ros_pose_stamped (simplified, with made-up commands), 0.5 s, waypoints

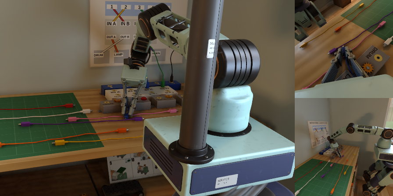R 520 56 24, -63 38 -68, 51 86 1, 12. Base. Camera -597 453 501, 87 -37 -34, -37 -93 6
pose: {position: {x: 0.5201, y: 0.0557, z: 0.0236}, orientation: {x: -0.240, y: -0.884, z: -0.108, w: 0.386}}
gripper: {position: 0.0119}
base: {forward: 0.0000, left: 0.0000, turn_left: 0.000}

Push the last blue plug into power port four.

pose: {position: {x: 0.5244, y: 0.0519, z: 0.0376}, orientation: {x: -0.242, y: -0.888, z: -0.103, w: 0.378}}
gripper: {position: 0.0062}
